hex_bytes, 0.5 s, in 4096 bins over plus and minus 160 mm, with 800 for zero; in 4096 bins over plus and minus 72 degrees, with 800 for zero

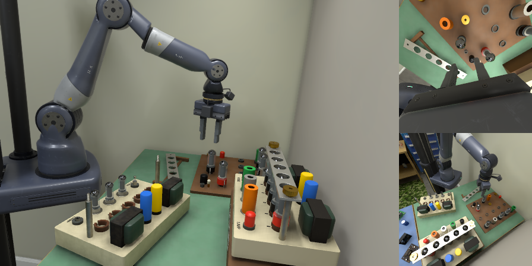R 55 299 952, 0 100 -1, 87 0 -48, 41. Base. Camera 1255, 2 29 96, 100 -7 0

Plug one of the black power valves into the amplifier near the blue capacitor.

9A57E88FC7F57FF7619FB800800800
